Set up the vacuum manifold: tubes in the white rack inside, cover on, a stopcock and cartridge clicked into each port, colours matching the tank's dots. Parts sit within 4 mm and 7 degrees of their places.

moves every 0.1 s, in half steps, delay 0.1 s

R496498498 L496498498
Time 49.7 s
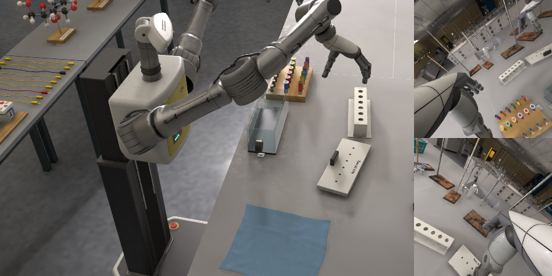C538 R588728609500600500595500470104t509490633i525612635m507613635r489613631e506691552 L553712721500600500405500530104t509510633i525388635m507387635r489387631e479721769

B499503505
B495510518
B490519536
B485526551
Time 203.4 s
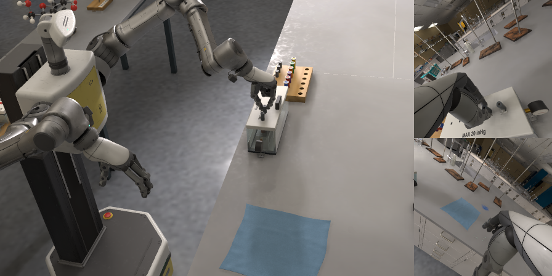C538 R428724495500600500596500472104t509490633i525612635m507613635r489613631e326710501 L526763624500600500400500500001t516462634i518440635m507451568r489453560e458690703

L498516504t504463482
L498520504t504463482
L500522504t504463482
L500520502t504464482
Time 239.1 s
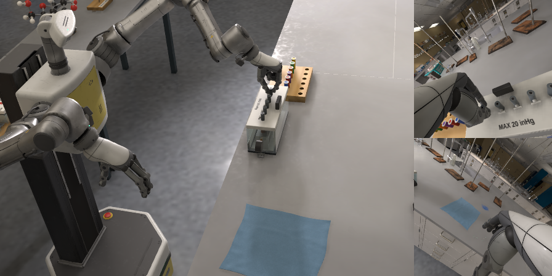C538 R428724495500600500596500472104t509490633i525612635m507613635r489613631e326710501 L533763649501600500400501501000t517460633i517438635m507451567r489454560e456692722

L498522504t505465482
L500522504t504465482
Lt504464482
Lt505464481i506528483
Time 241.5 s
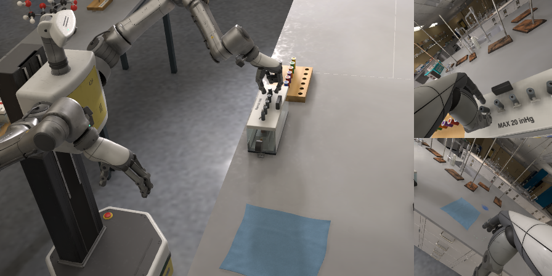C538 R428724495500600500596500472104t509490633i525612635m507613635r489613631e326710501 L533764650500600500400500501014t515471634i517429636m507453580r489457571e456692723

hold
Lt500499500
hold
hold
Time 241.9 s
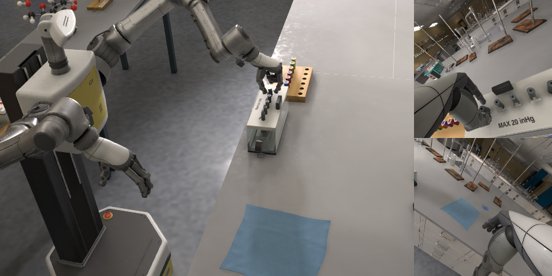C538 R428724495500600500596500472104t509490633i525612635m507613635r489613631e326710501 L533764650500600500400500501012t515469634i517430636m507453580r489457571e456691723

L500498504
hold
L499498506
hold
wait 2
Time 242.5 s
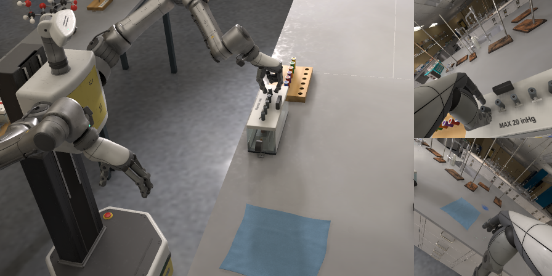C538 R428724495500600500596500472104t509490633i525612635m507613635r489613631e326710501 L533764650500600500400500501012t515469634i517430636m507453580r489457571e456691723

L499496506
L501494510
hold
hold
L498498502
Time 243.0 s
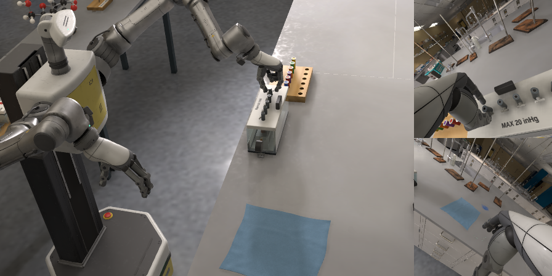C538 R428724495500600500596500472104t509490633i525612635m507613635r489613631e326710501 L533763651500600500400500501011t515469634i517430636m507453580r489457571e456691724

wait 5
L496498502
hold
hold
hold
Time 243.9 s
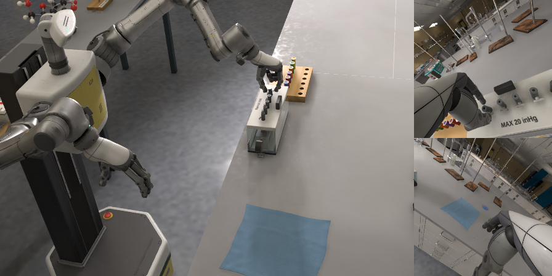C538 R428724495500600500596500472104t509490633i525612635m507613635r489613631e326710501 L533763651500600500400500501011t515469634i517430636m507453580r489457571e456691724

Lt501496500i500504500
L498498502t501495500i500506500
Lt501495500
Lt501495500i501506500
Lt501495500i501506500
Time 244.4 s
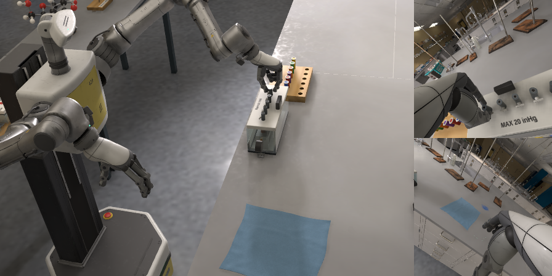C538 R428724495500600500596500472104t509490633i525612635m507613635r489613631e326710501 L533763651500600500400500501004t516464635i517436636m507453580r489457571e456691723

Lt500500499
Lt501494498i501507497
Lt501488496i502512495m500500497r500500497
L498500502t502482494i503515493
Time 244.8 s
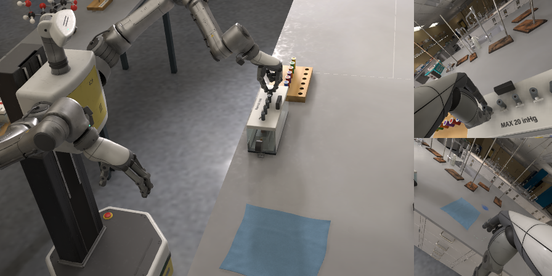C538 R429725495500600500596500472104t509490633i525612635m507613635r489613631e326710501 L533763651500600500400500501002t516463634i517438635m507453579r489457571e456691723

Lt501483495i502514495m500500496r500500497
Lt502480493i503518493m500500497r500500497
Lt503470486i505530485m500500497r500500497
Lt504464482i507536480m500500497r500500497
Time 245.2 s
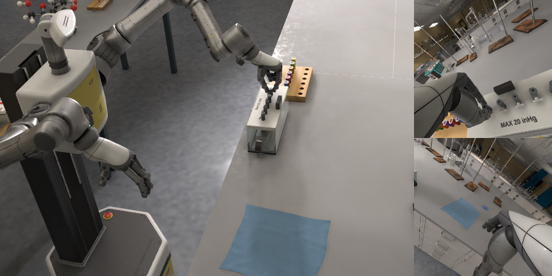C538 R428724495500600500596500472104t509490633i525612635m507613635r489613631e326710501 L533763651500600500400500501000t517461634i518438635m507453575r489456566e456691723

Lt504464482i507537479m500500497r500499497
Lt504465483m500500497r500499497
Lt504465483m500500497r500499497
Lt504465483m500500497
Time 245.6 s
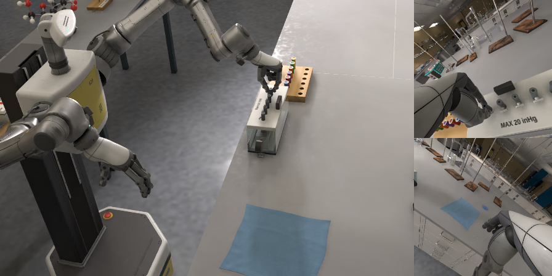C538 R429725495500600500596500472104t509490633i525612635m507613635r489613631e326710501 L533763651500600500400500501000t517460634i518438635m507453571r489455563e456691723

Lt504465482m500500497r500499498
Lt504465483m500499498
Lt503473488i505529486
Lt501491497i502510496m500500501r500500501
Lt500501500i500499500r500501501
hold
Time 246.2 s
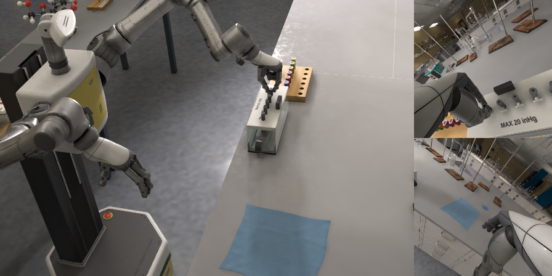C538 R428724495500600500596500472104t509490633i525612635m507613635r489613631e326710501 L533763651500600500400500501000t517461634i518437636m507452569r489455561e456691723

Lt500501500
Li500500499
Lt500502500i500498500
hold
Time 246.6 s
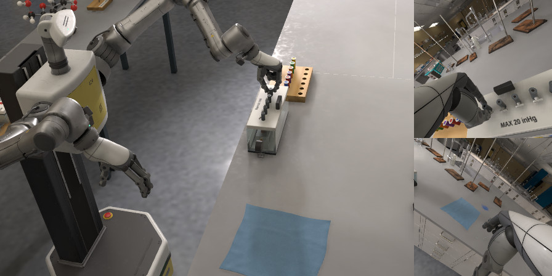C538 R428725495500600500596500472104t509490633i525612635m507613635r489613631e326710501 L533763651500600500400500501003t516463634i518436635m507452570r489455562e456691723

hold
hold
L500498502500498500500
L500498502500490500500
L500498500500480500500
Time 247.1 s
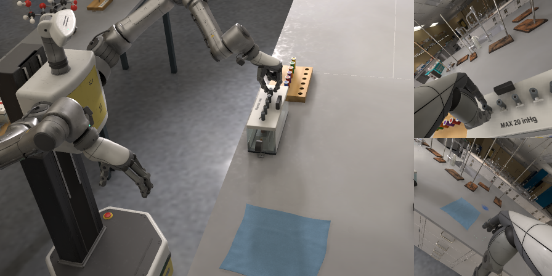C538 R428724496500600500596500472104t509490633i525612635m507613635r489613631e326710501 L533763651500600500400500498005t516464634i518434636m507452570r489455562e456691722

L500500500500474500500
L500500500500476500500
L498498502500484500500
Lt500499499
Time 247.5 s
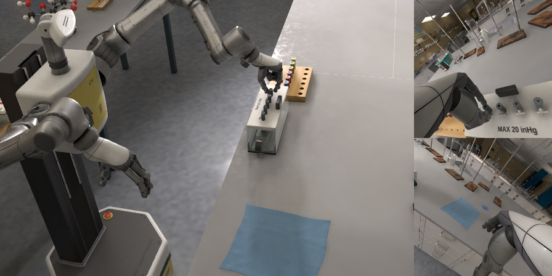C538 R428725495500600500596500472104t509490633i525612635m507613635r489613631e326710501 L533763650500600500402500482006t516465634i518434636m507452570r489455562e457691718

hold
L500500502
hold
hold
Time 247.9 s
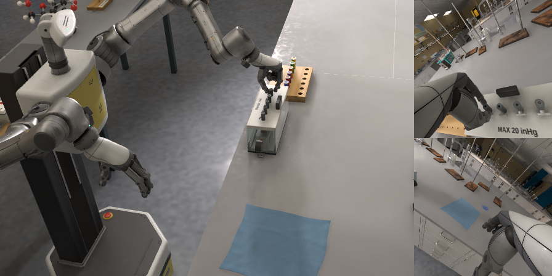C538 R428724496500600500596500472104t509490633i525612635m507613635r489613631e326710501 L533763650500600500402500481005t516464633i518434636m507452570r489455562e457691718

hold
L498498500
L498498496
Lt500499500
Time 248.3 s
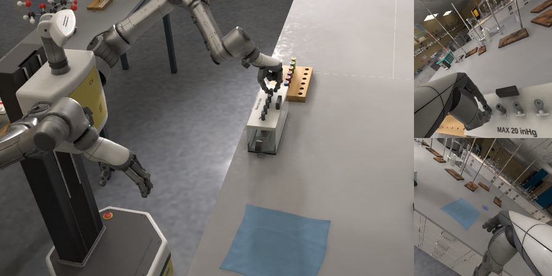C538 R428724496500600500596500472104t509490633i525612635m507613635r489613631e326710501 L533763650500600500402500481005t516464633i518434636m507452570r489455562e457691717

hold
hold
Lt500499500
L500500504
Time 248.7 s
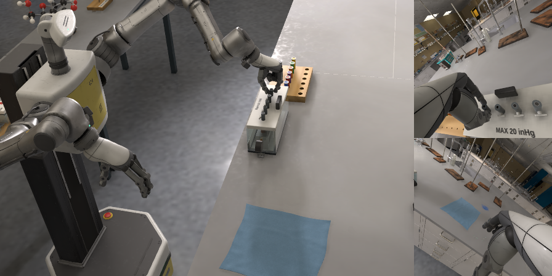C538 R428724495500600500596500472104t509490633i525612635m507613635r489613631e326710501 L533763649500600500402500481005t516464633i518434636m507452570r489455562e457691717

Lt500499500
Lt500498500
hold
Lt499502501i499502500m499501511r500501510
Lt500504501i500506500
L500500502
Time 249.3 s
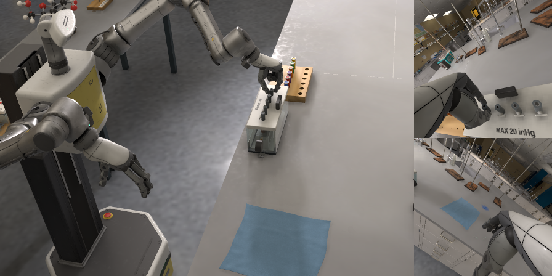C538 R428724495500600500596500472104t509490633i525612635m507613635r489613631e326710501 L534763649500600500402500481004t516464634i517435636m507454575r489457567e457691717

Li501507500
Lt500499500i500503500
Lt501492498i501507497m500500499r500500499
Lt502485496i502511495m501500496r500500497
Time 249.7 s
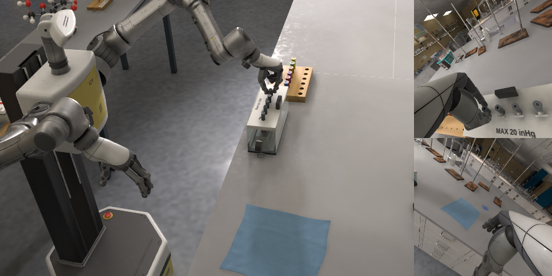C538 R429725495500600500596500472104t509490633i525612635m507613635r489613631e326710501 L534763649500600500402500481005t516467634i517440636m506453580r489456572e457691717

Lt502482495i503515494
Lt501483495m500500496r500500497
Lt501484495i502515494m500500497r500500497
Lt501485495m500500497r500500497
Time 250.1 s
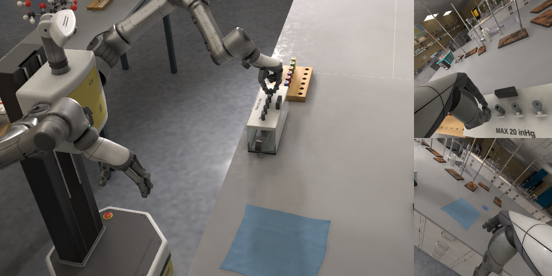C538 R428724495500600500596500472104t509490633i525612635m507613635r489613631e326710501 L534763649500600500402500481002t516464634i519440636m507453576r489456568e457691717

Lt502485495m500500497r500500497
Lt501485495m500500497r500499497
Lt502485495m500500497r500499497
Lt502485495m500500497r500499497
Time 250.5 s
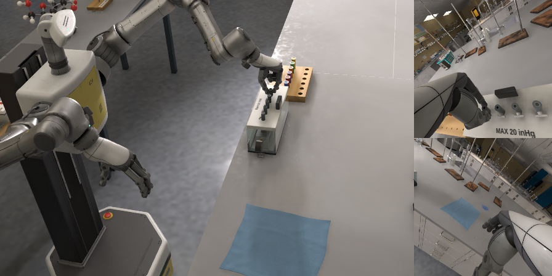C538 R428724495500600500596500472104t509490633i525612635m507613635r489613631e326710501 L534763649500600500402500481002t516465634i517440635m507453572r489456564e457691717

Lt502481493i504519492m500500497
Lt504469487i506530485m500499498r500499498
Lt504464483i506536479m500499498
Lt505464483i504537478r500499499
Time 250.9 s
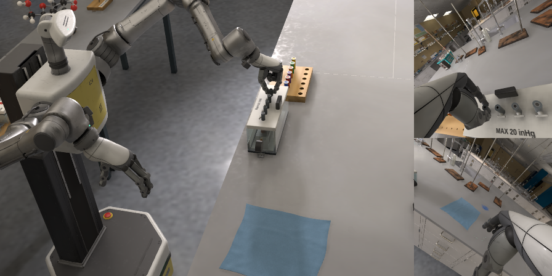C538 R428724496500600500596500472104t509490633i525612635m507613635r489613631e326710501 L534763649500600500402500481001t516464633i520440636m507452569r489455561e457691717

Lt505463483m500499499r500499499
Lt505463483i507536479
Lt505463482
Lt505463482
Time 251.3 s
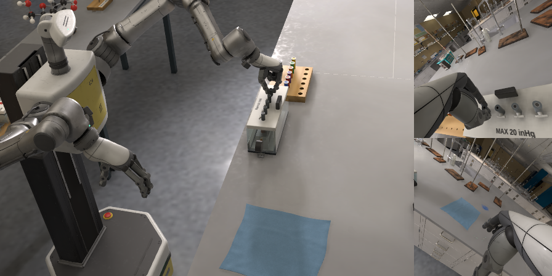C538 R428725495500600500596500472104t509490633i525612635m507613635r489613631e326710501 L534763649500600500402500481001t516463634i518440635m507451568r489454560e457691717

Lt505464483
L498496504t504467484i507534481
L498482504t503472488i505529485
L499464508t503475490i505525488
L501444526498502500500t503478492i504523490e485480512
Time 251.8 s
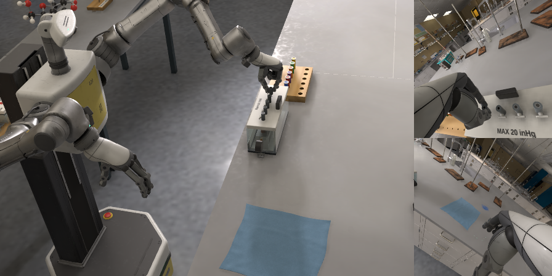C538 R429725495500600500596500472104t509490633i525612635m507613635r489613631e326710501 L534760650500600500402500481002t516463634i518440636m507451568r489454560e456689718

L505432549t502480493i503521491
L510436573496504500500t502481494i503520492
L515450592494506501500t502483494i501519492
L519470605494506501500t502483495e478508572
